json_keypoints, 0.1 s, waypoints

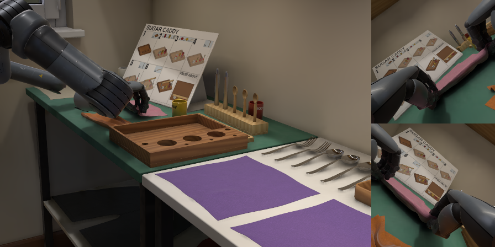R 559 -169 832, 46 -8 -88, 87 -18 47, 0, tips 17 35 122, 24 48 124, 6 45 123, -13 47 121. L 622 3 829, 41 -21 -89, -79 41 -46, 0, tips 18 -44 122, 25 -58 123, 6 -52 125, -13 -51 121. Base. Camera -591 -1310 1264, 74 61 -29, 64 -77 2
{"right": {"points": [503.5, -159.1, 937.8, 550.0, -167.5, 827.1, 567.3, -171.1, 836.4], "thumb": [16.8, 35.3, 121.9], "index": [23.5, 47.9, 124.1], "middle": [5.6, 45.3, 123.5], "ring": [-12.6, 47.1, 121.3]}, "left": {"points": [572.2, 28.7, 935.4, 613.8, 7.6, 824.4, 629.6, -0.6, 833.7], "thumb": [18.0, -43.8, 122.1], "index": [24.6, -58.3, 123.3], "middle": [5.6, -51.5, 124.8], "ring": [-12.9, -51.2, 120.9]}, "base": [0.0, 0.0, 0.000]}

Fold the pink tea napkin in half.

{"right": {"points": [499.3, -158.0, 933.3, 546.8, -166.3, 823.0, 564.0, -169.9, 832.5], "thumb": [22.2, 68.4, 105.6], "index": [21.5, 25.6, 111.8], "middle": [5.6, 36.1, 118.5], "ring": [-13.0, 47.0, 121.4]}, "left": {"points": [569.9, 29.7, 931.4, 611.4, 8.6, 820.4, 627.5, 0.2, 829.9], "thumb": [22.3, -75.9, 103.0], "index": [23.2, -42.5, 116.0], "middle": [5.6, -38.7, 118.5], "ring": [-13.0, -51.2, 121.0]}}
